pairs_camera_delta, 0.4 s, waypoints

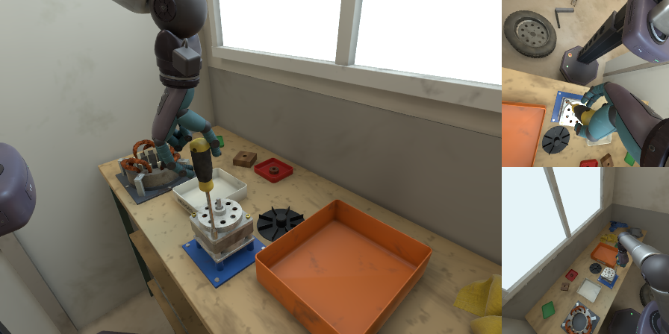R -88 -13 502, 48 64 60, -83 55 8, 43, tips 15 18 124, 24 77 125, 7 76 125, -10 40 62, -21 39 57. Base. Camera 1360, -5 -86 -51

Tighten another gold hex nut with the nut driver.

position x=+2 y=-4 z=-5 rotation rx=-2.5 ry=-42.0 rz=-25.2 grip=-1 thumb thumb_x=+0 thumb_y=+0 thumb_z=+0 index index_x=+0 index_y=+0 index_z=+0 middle middle_x=+0 middle_y=+1 middle_z=+0 ring ring_x=+0 ring_y=+1 ring_z=+2 little little_x=+0 little_y=+0 little_z=+2 | base forward=+0 left=+0 turn_left=+0.0
